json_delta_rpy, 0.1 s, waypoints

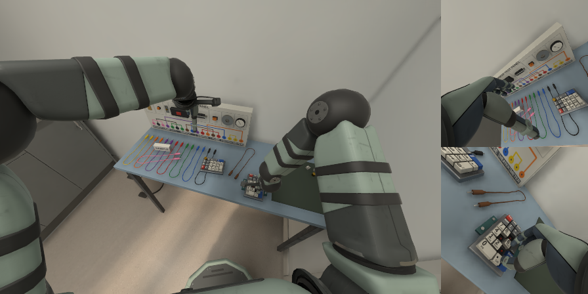R 432 -227 53, -12 6 -99, 90 -42 -14, 15, tips 13 20 104, 13 59 105, 5 36 62, -8 34 55. L 571 26 360, 0 0 -100, -100 0 0, 81, tips 13 10 103, 18 -89 104, 3 -89 105, -11 -90 102. Base. Camera 134 -11 684, 67 -9 -73, -13 -99 0

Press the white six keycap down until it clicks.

{"right": {"position": {"x": 0.3, "y": 0.7, "z": -0.1}, "rotation": {"roll": 0.1, "pitch": 0.2, "yaw": 0.0}, "grip": 0.19, "thumb": {"thumb_x": 0.1, "thumb_y": 0.4, "thumb_z": 0.0}, "index": {"index_x": -0.1, "index_y": -0.5, "index_z": -0.1}, "middle": {"middle_x": -0.1, "middle_y": 0.4, "middle_z": -0.2}, "ring": {"ring_x": 0.0, "ring_y": -0.1, "ring_z": -0.3}}, "left": {"position": {"x": 0.1, "y": 0.4, "z": -0.1}, "rotation": {"roll": 0.0, "pitch": -0.1, "yaw": 0.0}}, "base": {"forward": 0.1, "left": 0.1, "turn_left": 0.0}}
